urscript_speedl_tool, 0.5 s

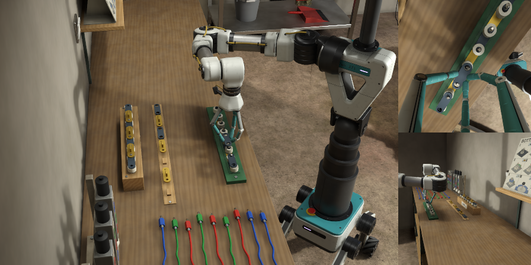R 110 1124 1416, 0 100 0, 99 0 16, 18, tips 0 -24 199, 9 7 197, -8 8 198. Base. Camera 1185, 0 61 79, 100 0 0

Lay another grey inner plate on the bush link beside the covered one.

speedl(in_tool([-0.001, 0.001, 0.017, 0.02, 0.00, -0.03]), a=5)
rq_move(253)
set_thumb([0.000, 0.000, 0.000])
set_index([-0.007, 0.004, -0.003])
set_middle([0.005, 0.003, -0.001])
set_base([0.000, 0.000, 0.000])
